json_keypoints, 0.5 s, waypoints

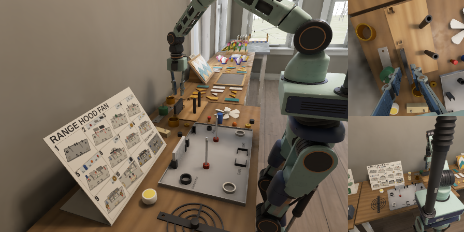R 590 -177 136, -1 0 -100, -100 -1 1, 28. Base. Camera 176 883 535, 35 -83 -44, -93 -37 -5
{"arm": {"points": [590.9, -177.6, 255.7, 613.9, -176.9, 135.5, 566.0, -177.5, 135.9]}, "base": [0.0, 0.0, 0.000]}

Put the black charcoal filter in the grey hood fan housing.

{"arm": {"points": [590.9, -165.7, 191.2, 614.6, -165.2, 71.2, 566.7, -166.3, 71.3]}, "base": [-0.1, 0.1, 0.000]}
